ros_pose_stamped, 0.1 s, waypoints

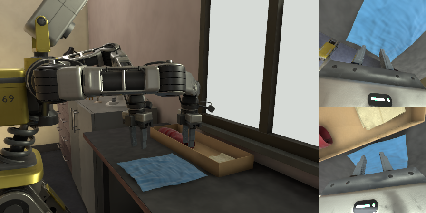R 529 -138 95, 0 4 -100, -13 -99 -4, 40. L 340 -96 103, 4 -4 -100, 34 -94 5, 40. Base. Camera -32 -946 414, 47 87 -18, 88 -47 1
right_pose: {position: {x: 0.5295, y: -0.1381, z: 0.0947}, orientation: {x: -0.998, y: 0.067, z: 0.001, w: 0.018}}
right_gripper: {position: 0.0396}
left_pose: {position: {x: 0.3397, y: -0.0961, z: 0.1025}, orientation: {x: 0.985, y: 0.173, z: 0.015, w: 0.025}}
left_gripper: {position: 0.0400}
base: {forward: 0.0000, left: 0.0000, turn_left: 0.000}

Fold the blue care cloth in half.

right_pose: {position: {x: 0.5205, y: -0.1402, z: 0.0861}, orientation: {x: -1.000, y: 0.000, z: 0.001, w: 0.000}}
left_pose: {position: {x: 0.2950, y: -0.1348, z: 0.0867}, orientation: {x: 1.000, y: -0.007, z: 0.000, w: -0.003}}
base: {forward: 0.0003, left: -0.0001, turn_left: 0.000}
